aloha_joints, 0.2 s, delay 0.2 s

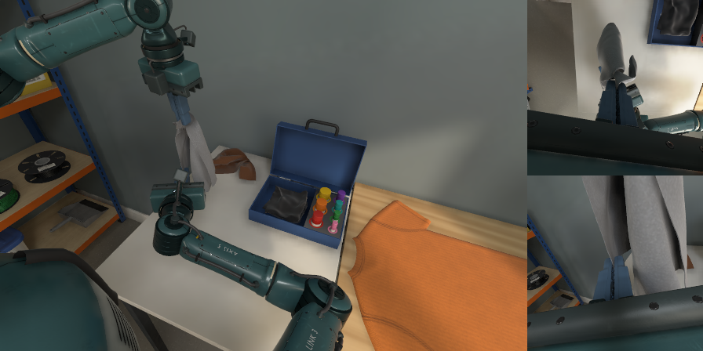R joints 55 13 -80 113 -20 -67 73, 485 114 182, 87 48 -10, 48 -88 0, 2. L joints 114 24 -83 81 104 -104 50, 491 92 339, 13 -2 -99, -17 -98 0, 2. Torso joints 363. Base. Camera 78 -235 605, 73 24 -64, 35 -93 5
[1.994, 0.415, -1.451, 1.414, 1.815, -1.823, 0.877, 0.02, 0.957, 0.231, -1.402, 1.974, -0.342, -1.165, 1.277, 0.02, 0.363, 0.000, 0.000, 0.000]

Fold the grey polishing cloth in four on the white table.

[1.988, 0.375, -1.479, 1.387, 1.807, -1.819, 1.059, 0.00, 0.972, 0.208, -1.396, 2.045, -0.221, -1.340, 1.224, 0.00, 0.364, 0.000, 0.000, 0.000]
